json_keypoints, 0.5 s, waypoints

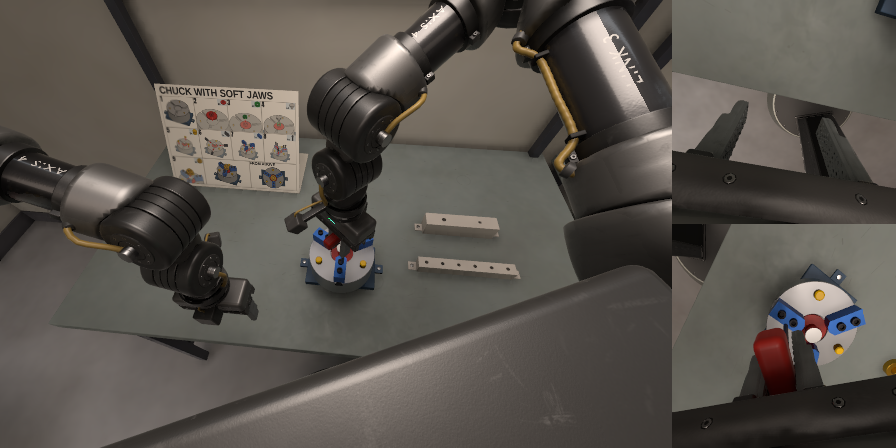R 375 -109 1037, -2 4 -100, 90 43 0, 17. L 332 121 973, 0 0 -100, -38 -92 0, 69. Base. Head -17 56. Camera 119 -21 1510, 54 -17 -83, -30 -95 0
{"right": {"points": [376.7, -113.7, 1156.8, 358.0, -117.0, 1036.8, 391.6, -100.8, 1037.0]}, "left": {"points": [332.1, 120.9, 1092.7, 315.2, 79.4, 972.7, 349.5, 162.0, 972.6]}, "base": [0.0, 0.0, 0.000], "head": [-0.301, 0.970]}

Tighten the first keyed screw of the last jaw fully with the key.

{"right": {"points": [382.5, -116.3, 1159.0, 375.8, -107.6, 1039.1, 394.4, -114.9, 1039.2]}, "left": {"points": [331.8, 121.0, 1092.9, 315.0, 79.4, 973.0, 349.3, 162.1, 972.9]}, "base": [0.1, 0.0, 0.000]}
